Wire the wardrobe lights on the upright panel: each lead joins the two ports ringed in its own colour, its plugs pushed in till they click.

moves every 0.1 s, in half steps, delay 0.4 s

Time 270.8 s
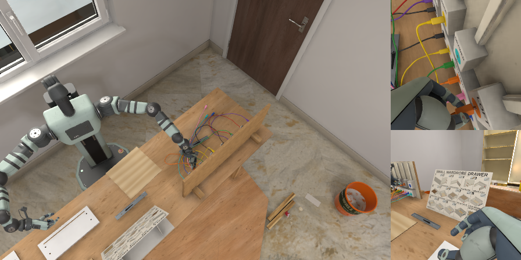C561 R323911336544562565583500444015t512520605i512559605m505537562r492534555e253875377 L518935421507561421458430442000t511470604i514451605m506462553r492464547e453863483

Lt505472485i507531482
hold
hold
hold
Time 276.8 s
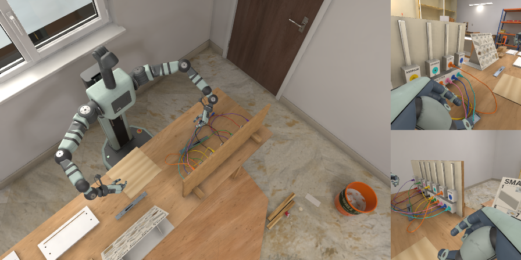C561 R411911388526562574594500467015t512520605i512559605m505537562r492534555e332875410 L522920496425561475469501595015t513480604i513441605m506463562r492466555e497864574

B508551527
B508558531
B509563533
B509565534
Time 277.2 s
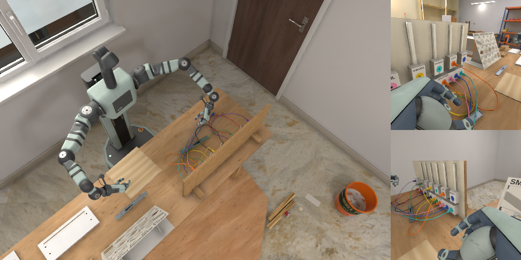C561 R420912392524561575595500470015t512520605i512559605m505537562r492534555e345875415 L527919503426562474467500594015t513480604i513441605m506463562r492466555e504865584

B509564534
B509561532
B508556530
B507549526
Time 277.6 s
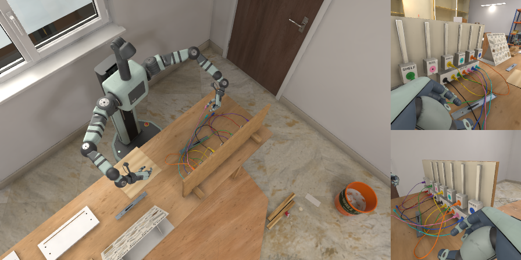C561 R453911414517562577598500479015t512520605i512559605m505537562r492534555e376875429 L550920535428561467458500591015t513480604i513441605m506463562r492466555e518864613

B506540521
B505528515
B502516509
hold
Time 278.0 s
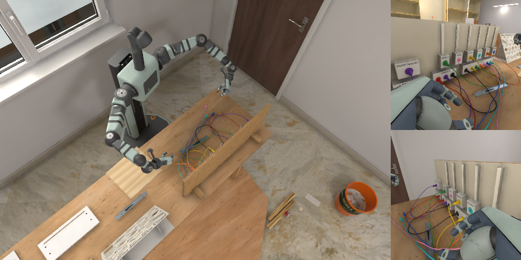C561 R483911438509562578599500488015t512520605i512559605m505537562r492534555e404875444 L569920567432561460450500586015t513480604i513441605m506463562r492466555e529864641

hold
hold
hold
hold
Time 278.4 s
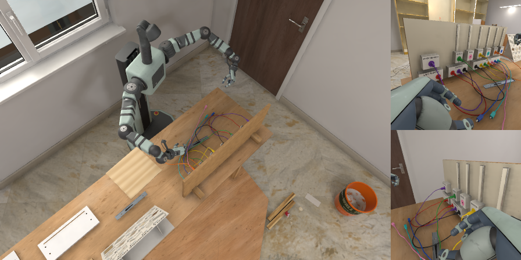C561 R495911449506562578600500492015t512520605i512559605m505537562r492534555e413875450 L576920581433561457446500584015t513480604i513441605m506463562r492466555e532864650

hold
hold
hold
hold
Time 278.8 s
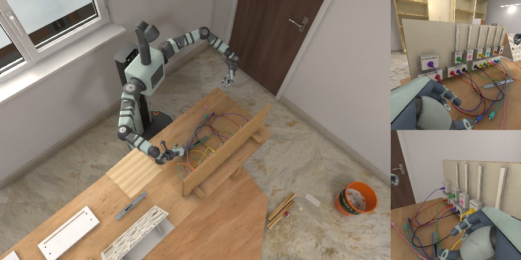C561 R494911448507562578600500491015t512520605i512559605m505537562r492534555e412875450 L575920580433562458447500585015t513480604i513441605m506463562r492466555e532864650

hold
hold
hold
hold
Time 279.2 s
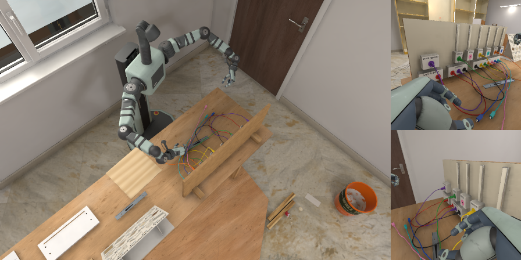C561 R494911448507562578600500491015t512520605i512559605m505537562r492534555e412875450 L575920580433561458447500585015t513480604i513441605m506463562r492466555e532864650

hold
R499500503
R505508507497500503500
R517520514493500509500
R534534524488502514500
R547548534486504517500
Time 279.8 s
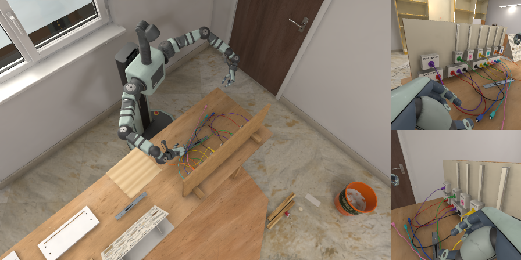C561 R494911448507562578600500491015t512520605i512559605m505537562r492534555e412875450 L575920580433561458447500585015t513480604i513441605m506463562r492466555e532864650

R558562543482504519500e543504503
R566570552478506520500e552502504
R575572564473510518500e559506505
R580572575471514514500e564508507
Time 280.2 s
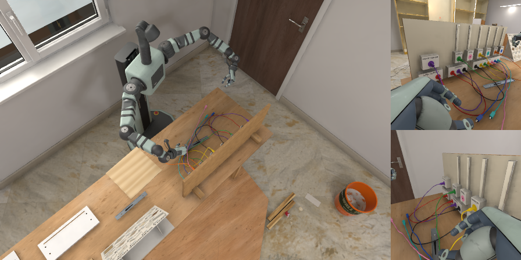C561 R499917451503566575599507490015t512520605i512559605m505537562r492534555e417876450 L575920580433561458447500585015t513480604i513441605m506463562r492466555e532864650

R580570585473518509500e566506513
R579562597477520501500e568508517
R573554610480522493500e570510520
R564546618486524488500e569508525
